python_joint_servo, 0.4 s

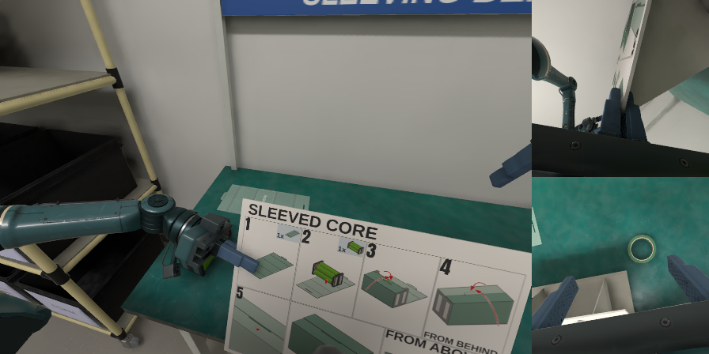R joints 119 67 -87 115 -84 97 -132, 434 -300 1097, 38 0 -92, 0 -100 0, 110. L joints 63 71 -87 121 158 -45 112, 319 101 926, -14 -97 -21, 87 -2 -50, 3. Torso joints 332. Base. Head 15 36. Camera 114 22 1276, 78 20 -59, 25 -97 0
right.servo_j([2.072, 1.176, -1.526, 2.005, -1.473, 1.685, -2.309])
right.gripper.move(0.110)
left.servo_j([1.093, 1.244, -1.513, 2.108, 2.749, -0.791, 1.961])
left.gripper.move(0.003)
torso.move(0.332)
base.move(0.000, 0.000, 0.000)
head.move(0.253, 0.629)

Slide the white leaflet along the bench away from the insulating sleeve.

right.servo_j([2.071, 1.177, -1.527, 2.005, -1.473, 1.684, -2.310])
left.servo_j([1.035, 1.214, -1.453, 2.110, 2.711, -0.779, 1.999])
left.gripper.move(0.000)
